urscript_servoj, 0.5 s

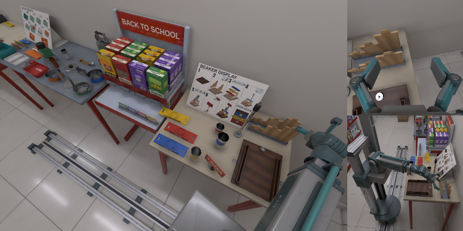R joints 8 90 3 18 10 -43 166, 695 -67 1000, 75 2 -67, 2 -100 0, 93. Torso joints 658. Base. Camera 11 215 1638, 45 37 -81, 64 -77 0
servoj([0.1451, 1.5783, 0.003, 0.018, 0.1805, -0.7520, 2.8993])
rq_move(8)
set_torso([0.658])
set_base([0.000, 0.000, 0.0000])

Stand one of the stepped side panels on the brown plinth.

servoj([0.1451, 1.5777, 0.003, 0.018, 0.1837, -0.7515, 2.8965])
set_base([0.012, -0.061, 0.1337])
